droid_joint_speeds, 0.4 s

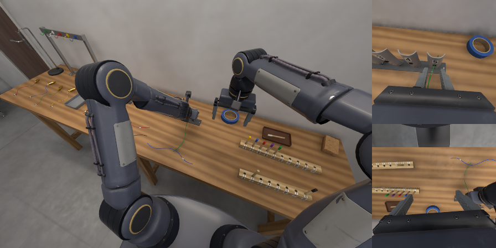R joints -30 29 5 80 -19 84 39, 445 -30 273, 0 0 -100, 0 100 0, 110. L joints -9 34 -3 109 -97 15 -94, 581 161 100, 64 -5 -77, -9 -100 0, 30. Torso joints 524. Camera 46 23 683, 61 19 -77, 30 -95 0

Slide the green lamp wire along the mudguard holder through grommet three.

[0.00, 0.00, 0.00, 0.00, 0.00, 0.00, 0.00, 0.00, 0.07, -0.01, -0.01, -0.02, 0.14, -0.17, -0.33, 0.80, 0.000]
